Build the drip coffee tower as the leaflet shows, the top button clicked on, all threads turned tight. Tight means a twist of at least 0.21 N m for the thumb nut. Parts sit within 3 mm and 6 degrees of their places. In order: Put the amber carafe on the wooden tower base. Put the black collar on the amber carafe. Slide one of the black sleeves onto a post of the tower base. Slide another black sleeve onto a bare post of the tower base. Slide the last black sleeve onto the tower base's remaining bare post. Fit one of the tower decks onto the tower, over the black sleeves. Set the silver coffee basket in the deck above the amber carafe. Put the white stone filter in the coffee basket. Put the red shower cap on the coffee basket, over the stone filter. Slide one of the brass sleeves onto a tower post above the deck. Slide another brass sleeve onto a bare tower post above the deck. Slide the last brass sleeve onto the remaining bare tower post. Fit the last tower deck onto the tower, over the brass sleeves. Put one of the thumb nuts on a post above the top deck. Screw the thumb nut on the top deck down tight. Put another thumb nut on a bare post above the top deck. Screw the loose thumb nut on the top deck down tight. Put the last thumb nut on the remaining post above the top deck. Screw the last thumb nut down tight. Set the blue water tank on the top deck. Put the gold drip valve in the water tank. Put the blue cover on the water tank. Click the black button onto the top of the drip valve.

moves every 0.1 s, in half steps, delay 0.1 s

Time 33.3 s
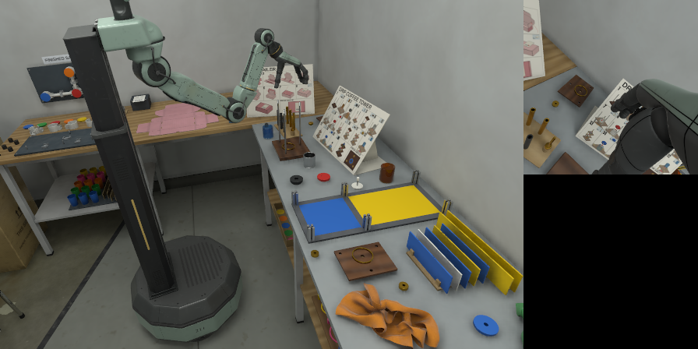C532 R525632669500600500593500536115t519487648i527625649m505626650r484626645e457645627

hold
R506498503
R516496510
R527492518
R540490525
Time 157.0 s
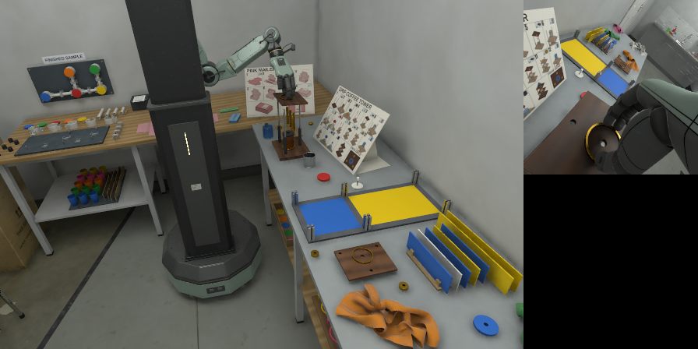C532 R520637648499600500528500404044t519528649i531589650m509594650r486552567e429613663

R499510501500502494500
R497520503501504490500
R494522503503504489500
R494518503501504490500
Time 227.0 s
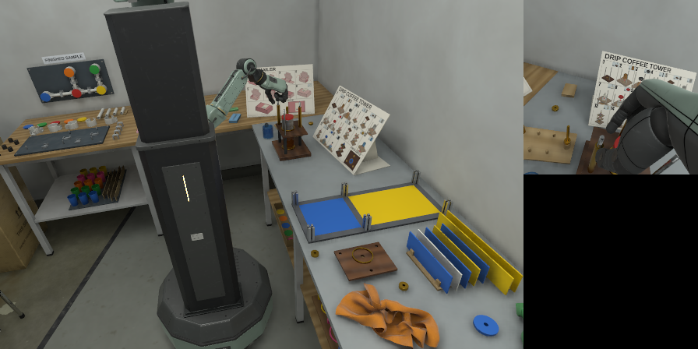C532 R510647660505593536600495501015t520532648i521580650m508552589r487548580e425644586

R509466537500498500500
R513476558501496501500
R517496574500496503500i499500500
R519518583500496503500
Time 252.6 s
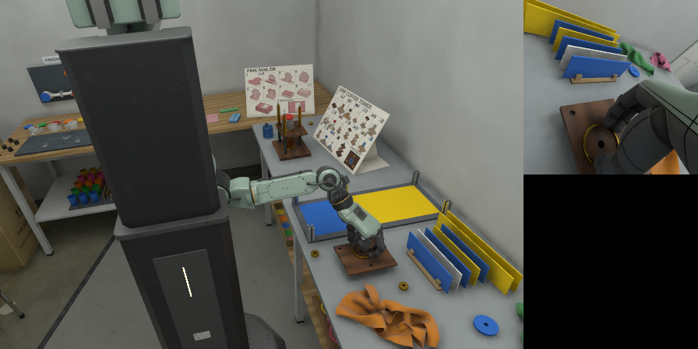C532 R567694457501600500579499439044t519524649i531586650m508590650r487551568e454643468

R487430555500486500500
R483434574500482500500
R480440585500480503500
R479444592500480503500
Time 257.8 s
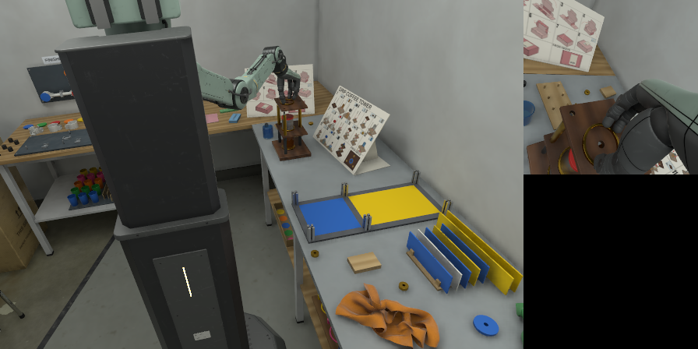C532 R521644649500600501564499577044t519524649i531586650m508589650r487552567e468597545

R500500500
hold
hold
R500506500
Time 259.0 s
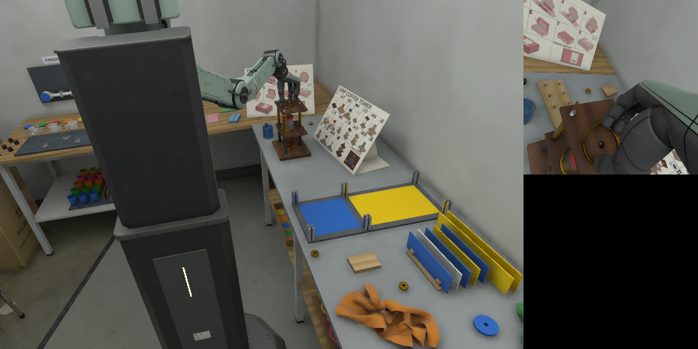C532 R521647649500600502564499577044t518524649i531585650m508589650r487552567e468597545

hold
R499506499
R499498499
R499496499
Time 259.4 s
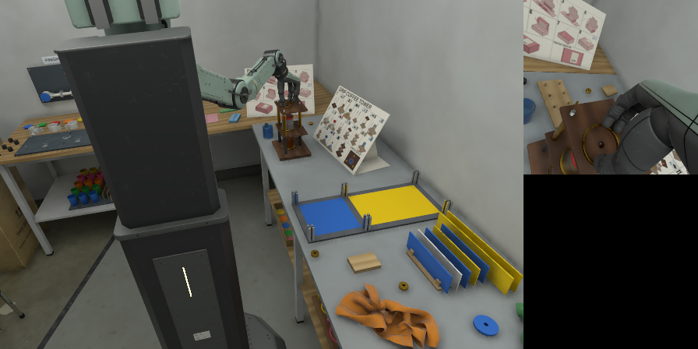C532 R521648649499600501564500577044t518524649i531585650m508589650r487552567e467598545

hold
R497496497
R499500499
R500506500
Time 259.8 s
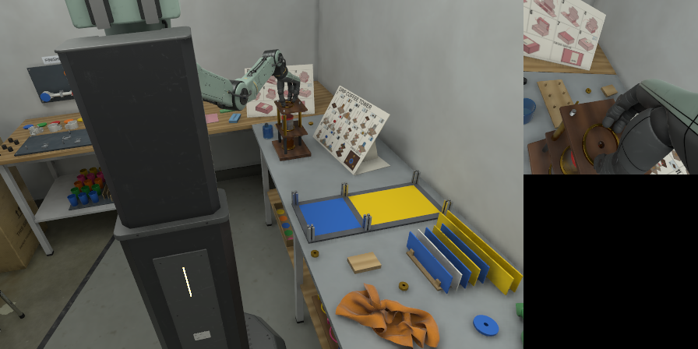C532 R520647649500600501564499577044t518524649i531585650m508589650r487552567e467598545

R501510501
R500508500
R499504499
R499502499
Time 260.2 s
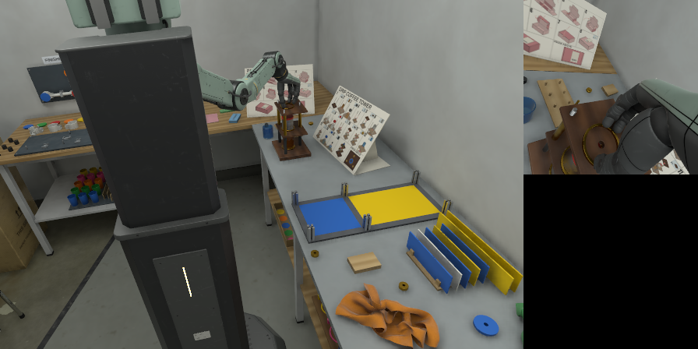C532 R521649649500600501564499577044t518524649i531585650m508589650r487552567e467598545

hold
R500500500
hold
hold
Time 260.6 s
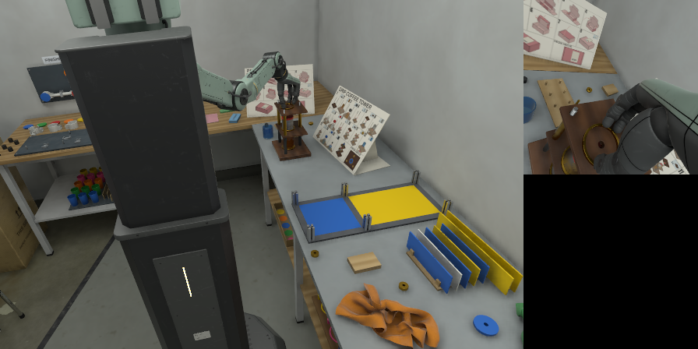C532 R521649649500600501564499577044t518524649i531585650m508589650r487552567e467598545

Rt502519496i499492498m500491497r500498503
Rt501506499i499501500m500498499r500496508
Rt501497500i500506500m500503500r500498507
Rt501495500i500507500m500504500r500498508
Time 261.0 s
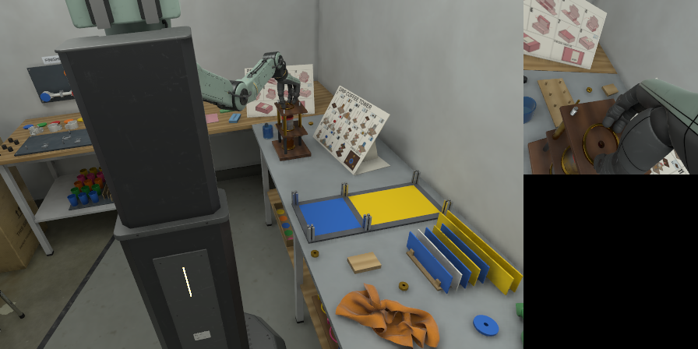C532 R521649649500600501564499577045t519525649i531587650m508590650r487549574e467598545

Rt501494500i500506500r500500506
hold
Rt500499500
hold
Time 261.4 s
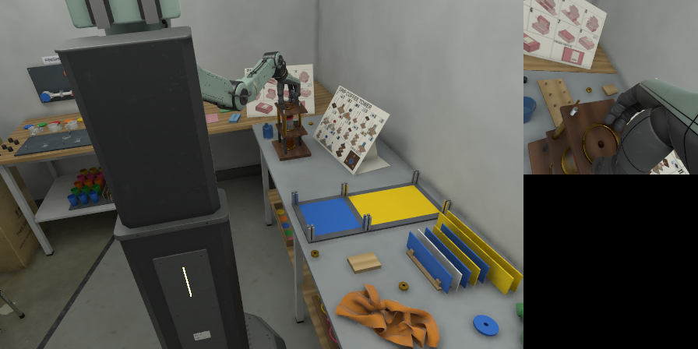C532 R521649649500600501564499577055t520519649i531593650m508593650r487549579e467598545

Rm500499500
R500498500
R500492500
R500486500
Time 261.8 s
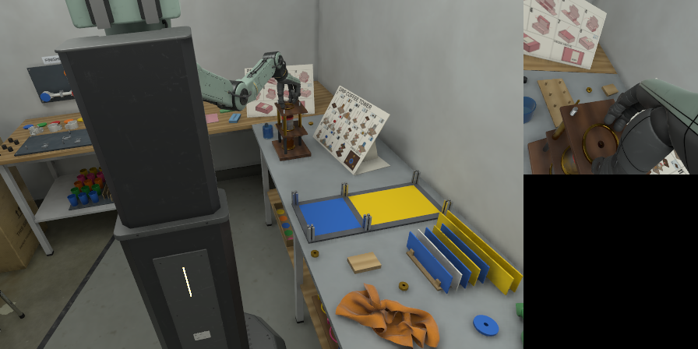C532 R521648649500600501564499577054t519519649i531593650m508592650r487549579e467598545

R500482500
R500484500
R500490500
hold
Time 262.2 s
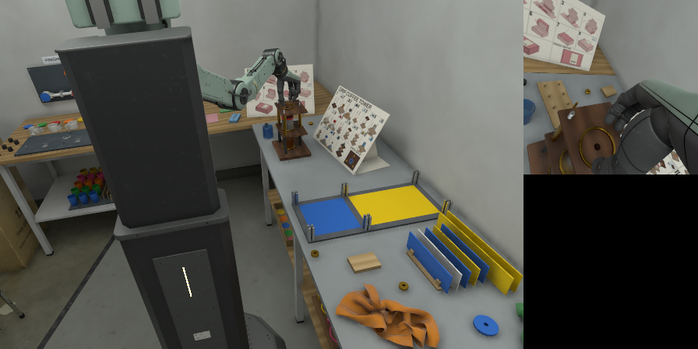C532 R521645649500600502564499577054t519519649i531593650m508592650r487549579e467598545

hold
hold
Rt500499500i500501500
Rt500493501i498509502m499488494
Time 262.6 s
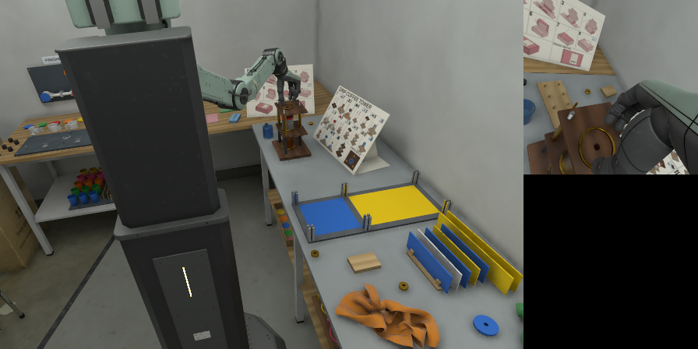C532 R521645649500600501564499577055t519519649i531593650m508592650r487549579e467598545

Rt500481501i494521501m498472477
Rt500473500i493527499m499465455
Rt500475498i493522497m501475451
Ri494511497m502489466
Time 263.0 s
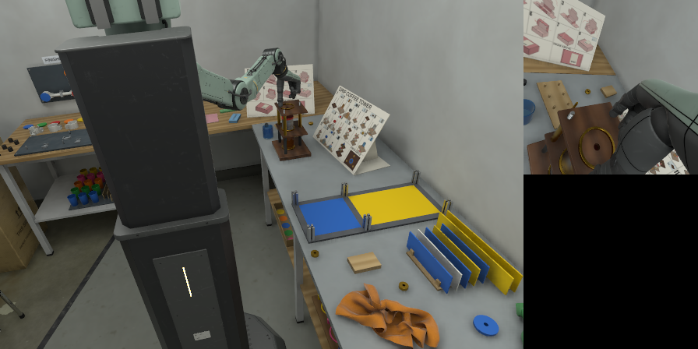C532 R521645649500600501564499577077t519493649i524622650m507555606r487549579e467598545

Rm501497485
Rm500499494
hold
R499500499t500505501i500499500
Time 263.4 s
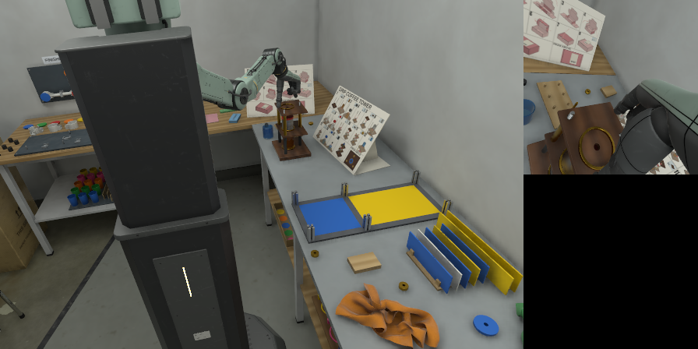C532 R521645649500600501564499577082t519487647i520625649m508553590r487549579e467598545

R499494487t500509501i500496501
R499486473500502500500t500512501i500493501
R499480453500506500500t500511500i500491501
R497476438499506501500t500511500i500490500
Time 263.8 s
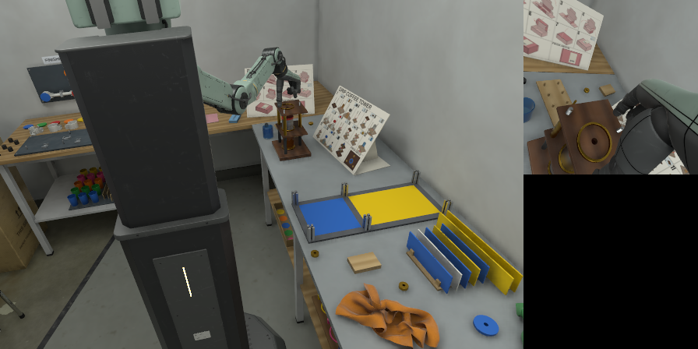C532 R520643643500600502565499576066t520500649i520617650m507553589r487549579e466604541

R497480424499506501500t500511500i500490500
R497488412499508501500t500511500i500490500
R497498404497510500500t500511500i500489500
R496502397497512500500t500511500i500489500
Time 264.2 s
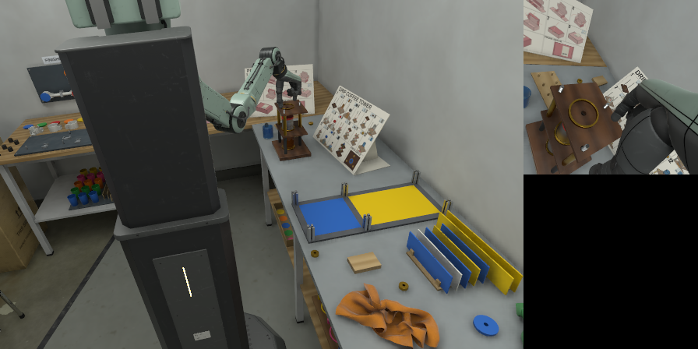C532 R520640625500600502570499572046t520513649i520603650m507553589r487549579e464617530

R494506393499512501500t500510500i500489500
R497510390499510501500t500509500i500489500
R498512391497510500500t500499500i500498500
R497514393496512501500t501514498i502483498m500500498r500500498
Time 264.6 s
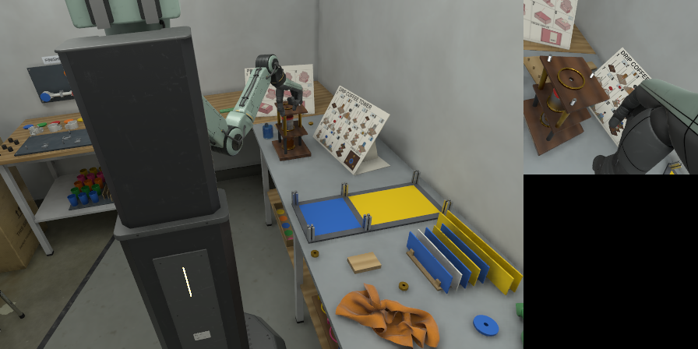C532 R519641601501600502576498565030t520523649i520591650m507553589r487549579e459629514

R497518393497512503500t500499500i500498500m501500500r500499500
R498520391499512501500t500499500i499499500m500500501r500500501
R497520393497512500500t499496501i498504501
R498522394497512500500
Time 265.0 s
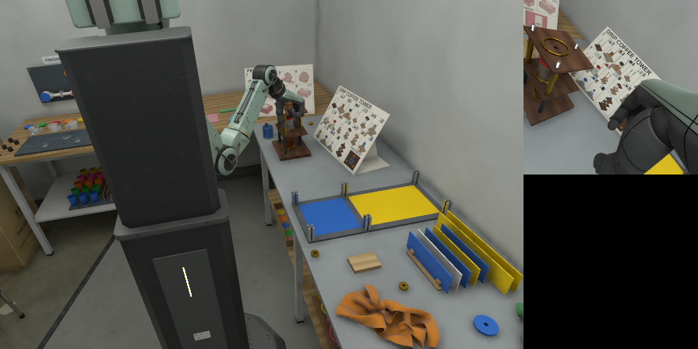C532 R518645577500600502581499558027t520524649i520588650m508552590r487549580e454638499

R500524393497512500500t500501500
R501526394497512500500i500499500
R501526394499512501500
R501528394499512501500
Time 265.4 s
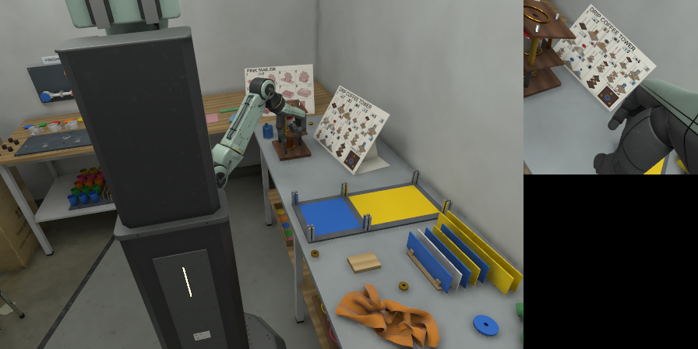C532 R518650554500600502586499551026t519525649i520588650m508552590r487549580e446644484

R503530395497514500500
R504532397497514500500
R504534397497512500500
R507534397497512500500
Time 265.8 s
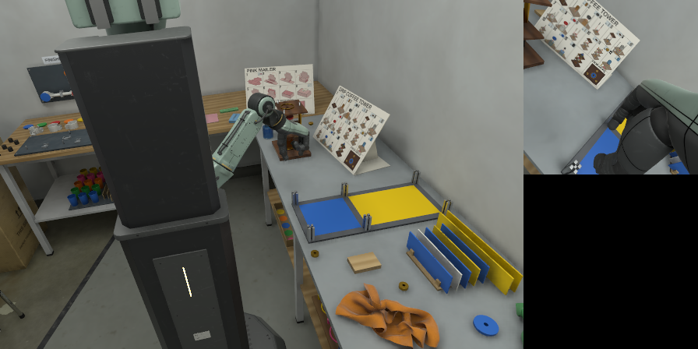C532 R519657531500600501591499542026t519525649i520588650m508552590r487549580e435646471

R508536398497514500500
R510538400499514501500
R513538400500514500500
R514540401499512499500
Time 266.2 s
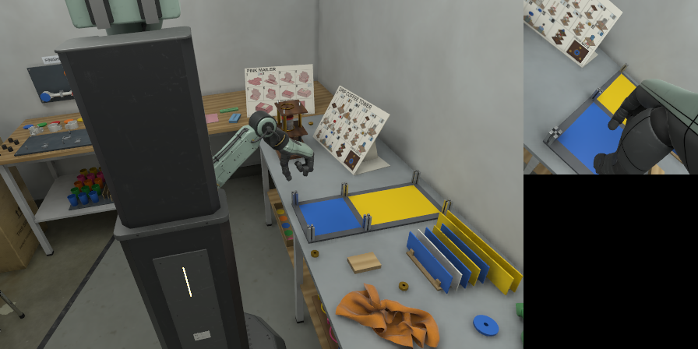C532 R521665509500600501595500533026t519525649i520588650m508552590r487549580e423646465

R515544402499512499500
R520546404499514499500
R521546405497512500500
R521548405497512500500
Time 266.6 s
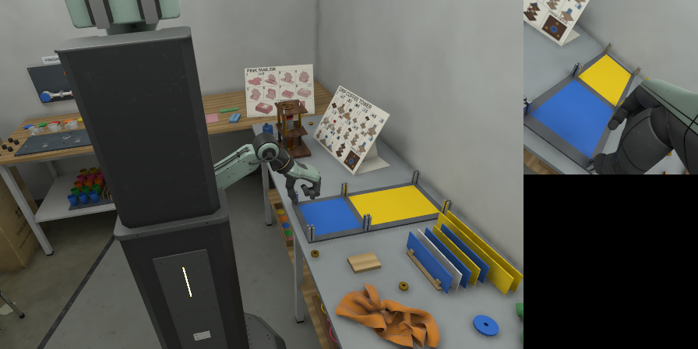C532 R525675487500600501597500524026t519525649i520588650m508552590r487549580e416646465

R521554408497512500500
R520564415497510500500
R520570426499510499500
R517576446497508497500
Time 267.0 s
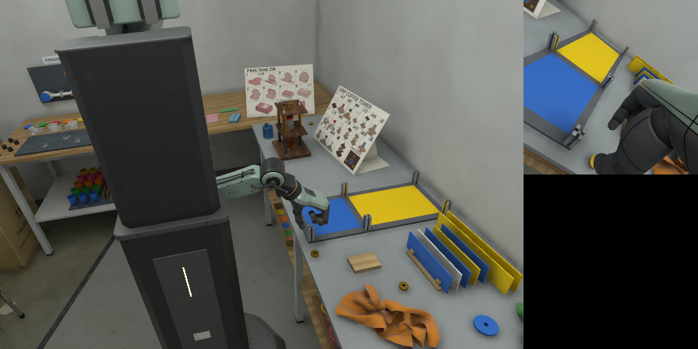C532 R529688469499600501599500516026t519525649i520588650m508552590r487549580e416646468

R511576466
R504564484
R500548497
R499532501
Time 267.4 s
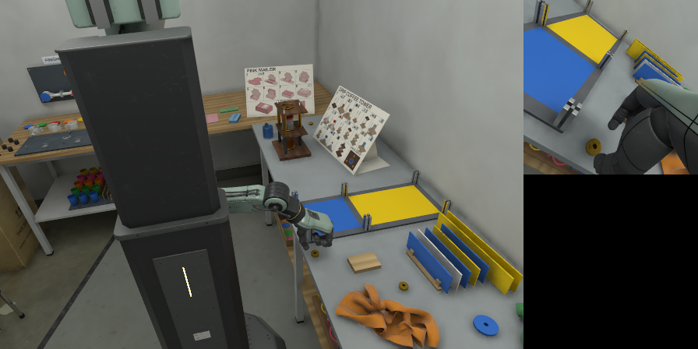C532 R531702464500600500599500515026t519525649i520588650m508552590r487549580e417646469

R501520501
R501510501
R500502500
hold
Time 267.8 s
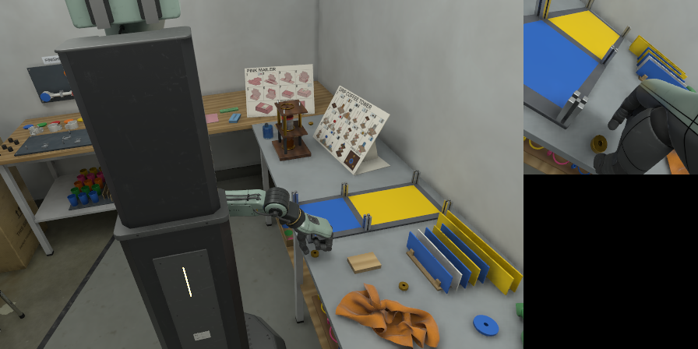C532 R531705464500600500599500515026t519525649i520588650m508552590r487549580e416646469

hold
R499510504
R497518506501502501500t500501500i500497500
R499520504t500505500i500494500
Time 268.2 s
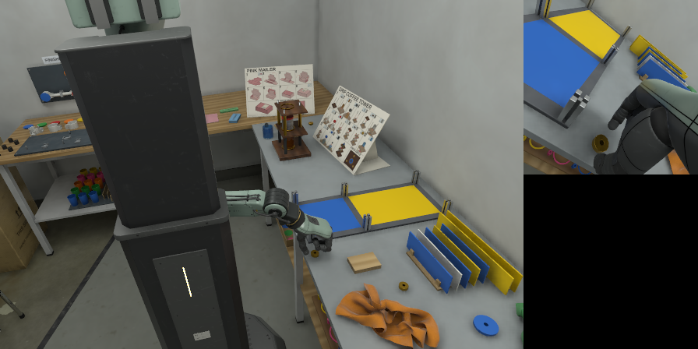C532 R530707465500600500599500514026t519525649i520587650m508552590r487549580e416646469

R499516501500500500500
Rt500504500i501494500
R500502500t500504500i501494500
Ri501494500
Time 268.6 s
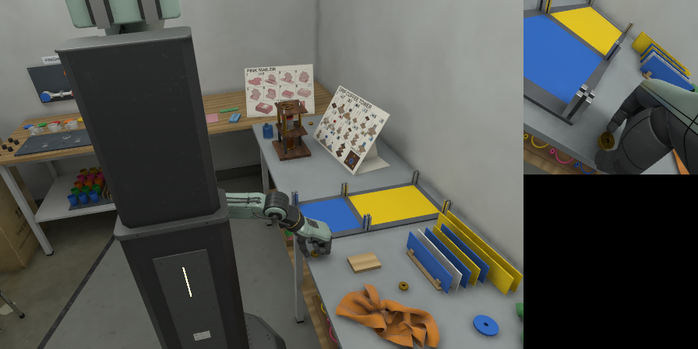C532 R530709465500600500599500514017t520530649i521580650m508552590r487549580e416646469

Rt500504500i500494500
Rt500504500i500494500
Rt500501500i500498500
Rt500505499i501494498m500500499r500500498
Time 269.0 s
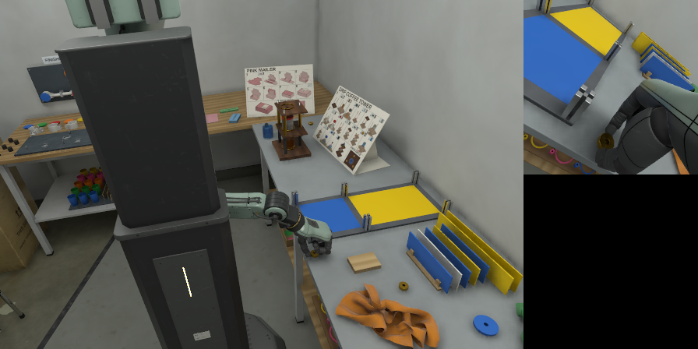C532 R530709465500600500599500514013t520532649i521576651m508552590r487549580e416646469

Rt501510497i502490496m500500496r500500496
Rt501513497i502487496
Rm500500496r500500496
R500498500t501514497m500500496r500500497
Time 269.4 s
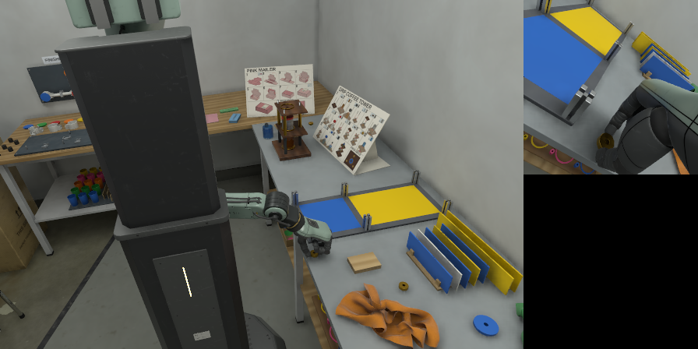C532 R530709465500600500599500514012t520533649i521575650m508553586r487549576e416646469

R500486500r500500497
R500468500m500500496r500500497
R500446500
R500430500t501513497m500500496r500501497
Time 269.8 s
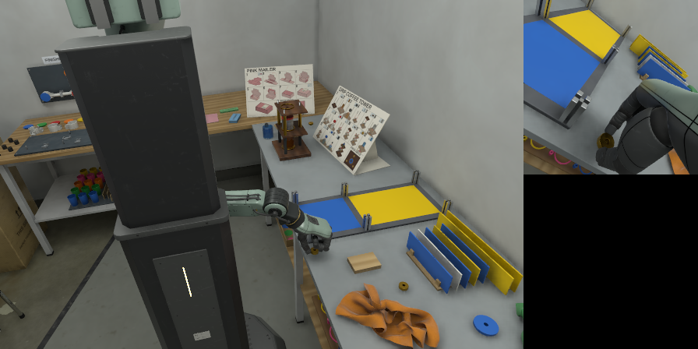C532 R530702465500600500599500514011t520533649i521575650m508553581r487549572e416646469

R500426500
R500428500m500500497r500501497
R500444500m500501497
R500464500r500501498
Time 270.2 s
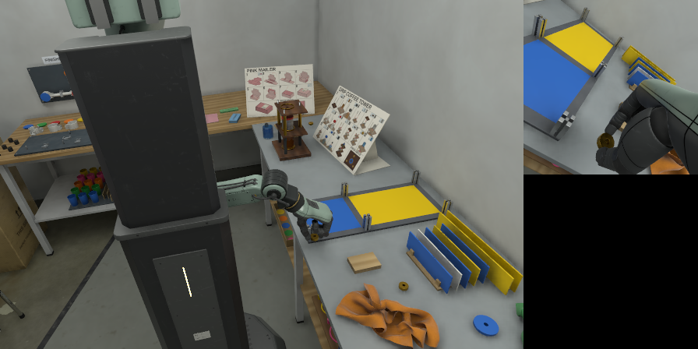C532 R530687465500600500599500514012t520533649i521575650m508553577r487550569e417646469

R500484500
hold
hold
hold
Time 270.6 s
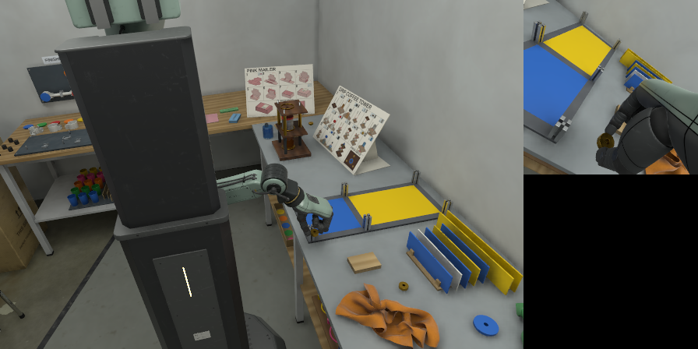C532 R530685465500600500599500514012t520533649i521575650m508554576r487551568e418646469

B506500500
R500498500 B516500500
B528500500
B538500501
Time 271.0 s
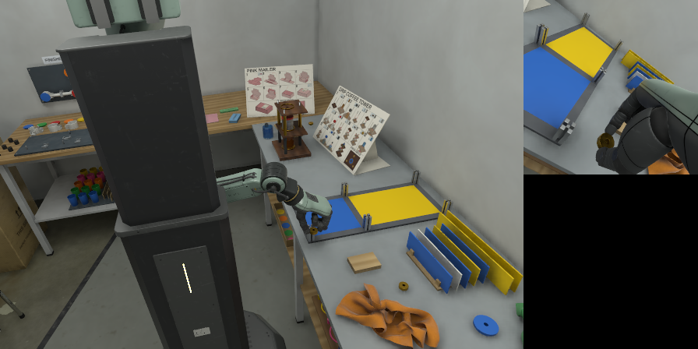C532 R529685470500600501599500514012t520533649i521575650m508554576r487551568e417646475

R500500506 B546500501
B551500501
B555500500
B557500500
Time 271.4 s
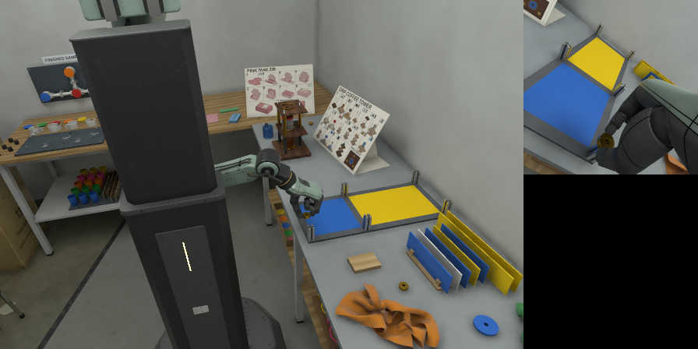C532 R525685493500600500599500514012t520533649i521575650m508554576r487551568e413646496

B556500501
B552500501
B546500501
R500500497 B538500500
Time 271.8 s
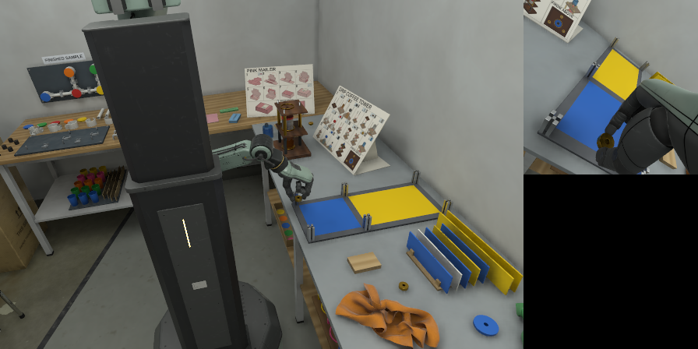C532 R520685516500600500599500514012t520533649i521575650m508554576r487551568e408646519

B528500500
B517500500
hold
hold
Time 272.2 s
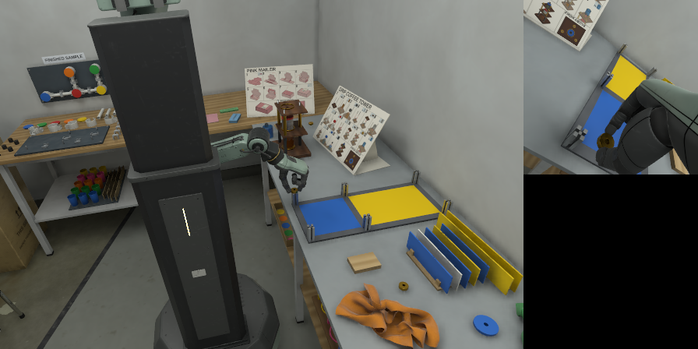C532 R519685524500600500599500514012t520533649i521575650m508554576r487551568e406646527

R501498499 B500500500
R501490513500494500500
R503480531500488500500
R506468551500478500500
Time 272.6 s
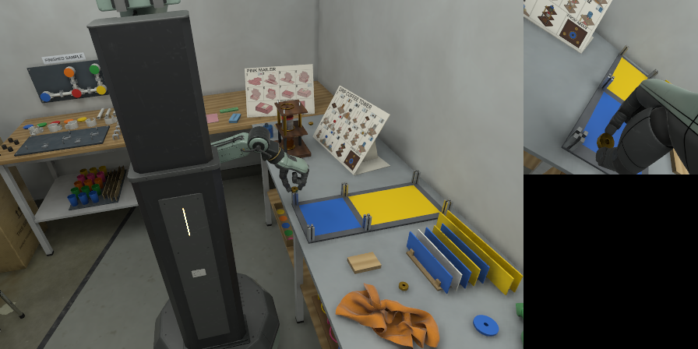C532 R519683527500600500598500519012t520533649i521575650m508554576r487551568e407646527

R509458562500470500500
R510452572500468500500
R510448581501464501500
R510450583501462501500
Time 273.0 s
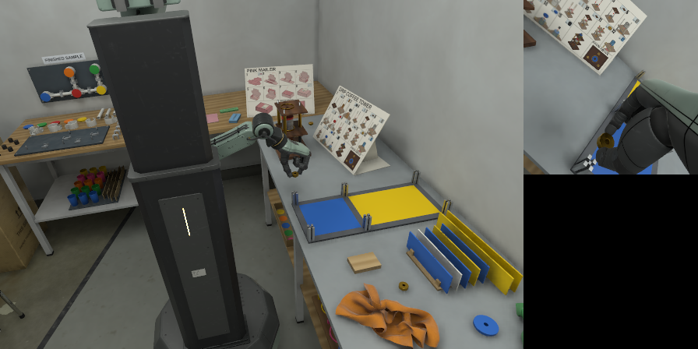C532 R521673543500600499591500542012t520533649i521575650m508554576r487551568e415646526

R511452585501464501500
R511452582503464500500
R511454582503462500500
R510458583501462501500
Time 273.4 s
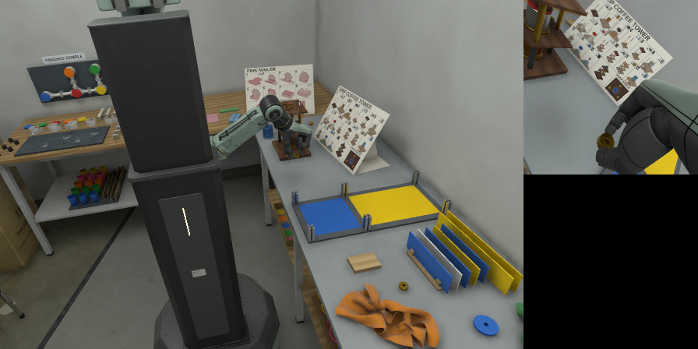C532 R523663561500600500576500565012t520533649i521575650m508554576r487551568e428646527

R510460583501464501500
R511460585503464500500
R513462583503462500500
R511464582501462501500
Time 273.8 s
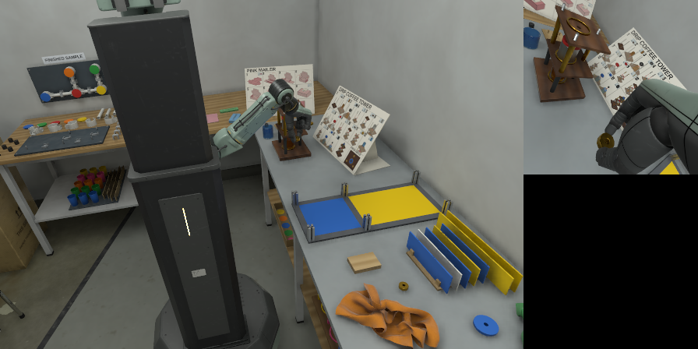C532 R526655579500600500555500584012t520533649i521575650m508554576r487551568e443643532

R509466582500464500500
R510468583500464500500
R511470582503464500500
R511470582503464500500
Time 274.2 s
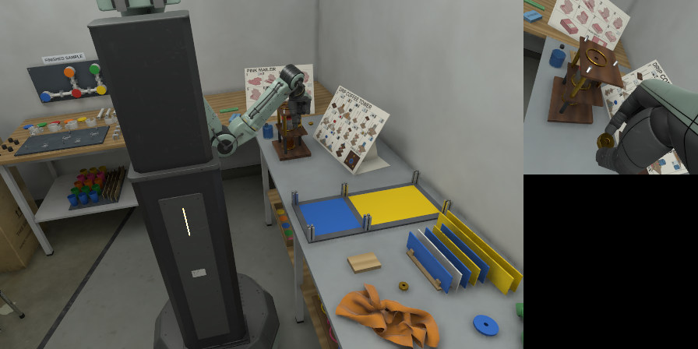C532 R528648598500600499529501596012t520533649i521575650m508554576r487551568e457637541

R511472582501464501500
R510476583501464501500
R510478583503464500500t502513497r500501499
R509478582501464499500
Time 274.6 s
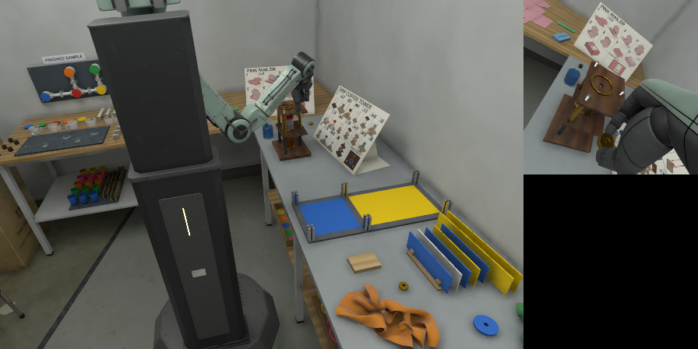C532 R530642616499600500502500600012t520533649i521575650m508554576r487551568e469628552

R510480581501464499500
R510482581503464500500
R510484581503464500500
R511486579501466499500
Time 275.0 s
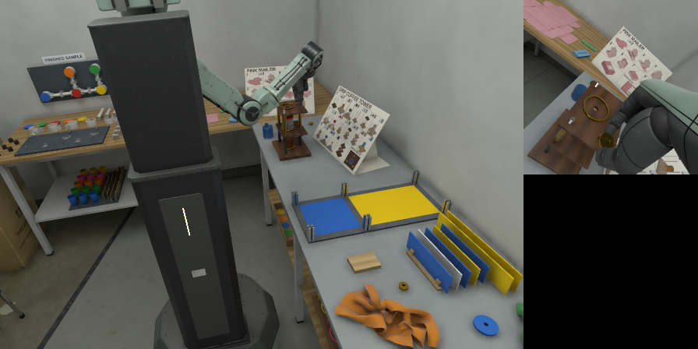C532 R532638634499600500473500596012t520533649i521575650m508554576r487552567e479616564

R511490576501468499500
R509492568501472499500
R507492558501476499500
R506500540501482499500
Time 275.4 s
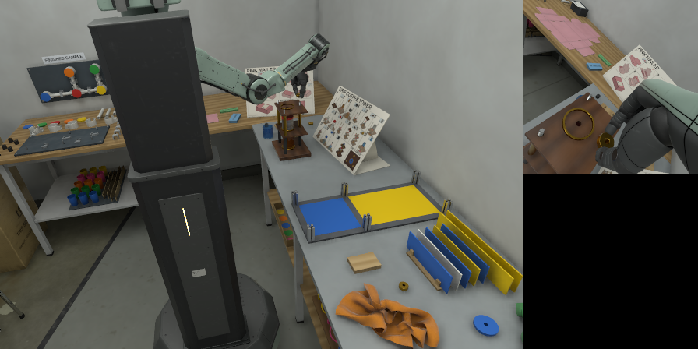C532 R535637649500600499453500588012t520533649i521575650m508554576r487552567e486600576

R501508521501490499500
R500514508
R501516501
R501512499500500500500
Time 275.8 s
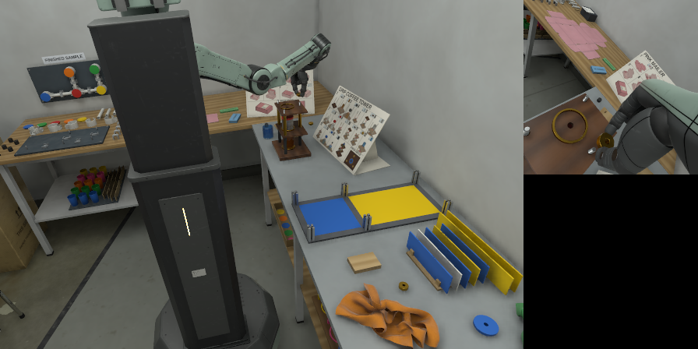C532 R535639652500600500449500586012t520533649i521575650m508554576r487552567e487597578

hold
hold
hold
R499510499
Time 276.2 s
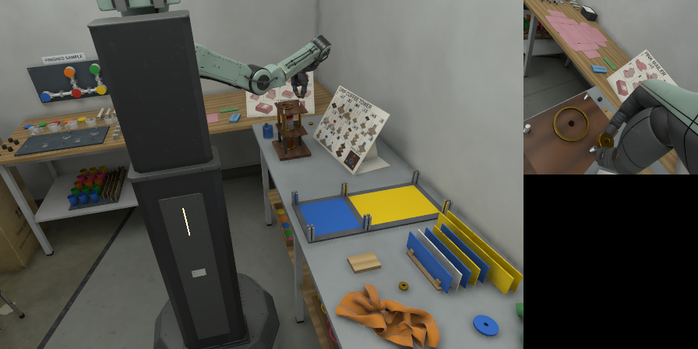C532 R535640652500600500449500586012t520533649i521575650m508554576r487552567e487597578

R500520497
R500520497
R500514500
R500512500
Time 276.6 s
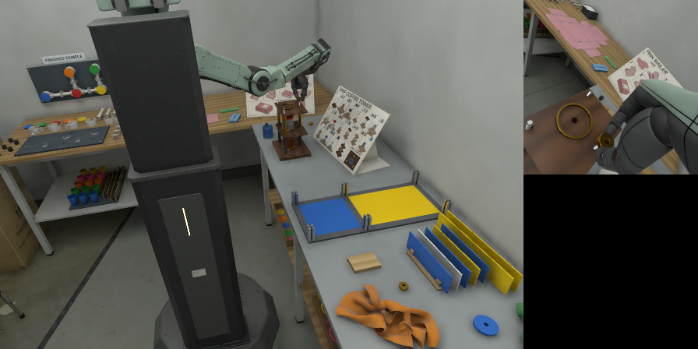C532 R535644652500600500449500586012t520533649i521575650m508554576r487552567e487598578

R499510499
R499510499
R500508500
R500504500
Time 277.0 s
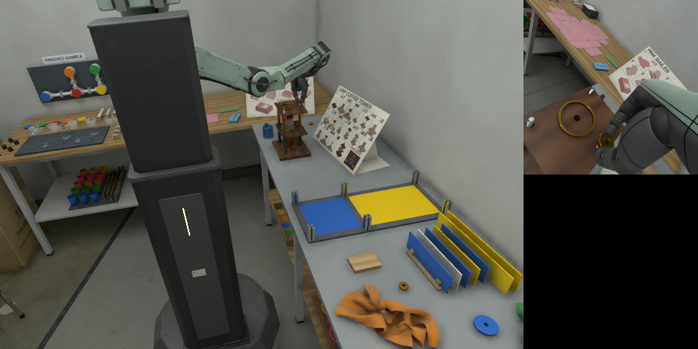C532 R535646652500600500449500586012t520533649i521575650m508554576r487552567e487598577

hold
hold
R500508500
R500514500
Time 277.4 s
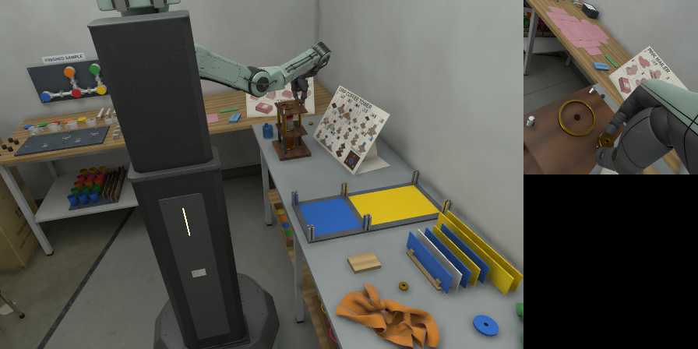C532 R535647652500600500449500586012t520533649i521575650m508554576r487552567e487598577

hold
R500502500
hold
hold
